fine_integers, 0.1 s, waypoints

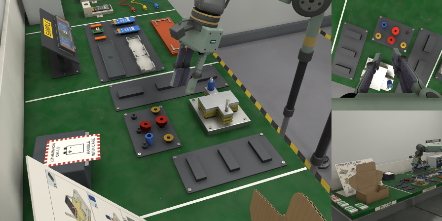R 657 303 119, 29 18 -94, 52 -85 0, 29. Base. Camera 758 946 589, -6 -76 -65, -99 11 -3
65703,30275,11913,-28937,-8115,-5139,2909,0,0,0

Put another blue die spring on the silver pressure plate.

73955,36436,10721,-29177,-7332,-5389,2908,-2,-1,-2
